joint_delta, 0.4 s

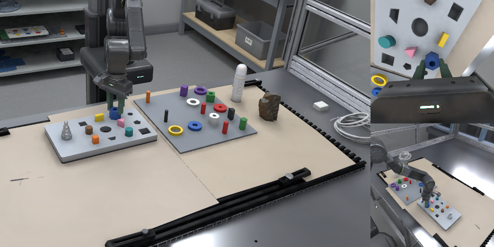R joints 17 44 79 0 57 42, 554 -223 895, 0 0 -100, -86 -51 0, 35. Torso joints 435. Base. Camera 1816 -758 1732, -70 47 -54, 49 86 10

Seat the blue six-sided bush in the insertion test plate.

R500514506500480500466 B500500500
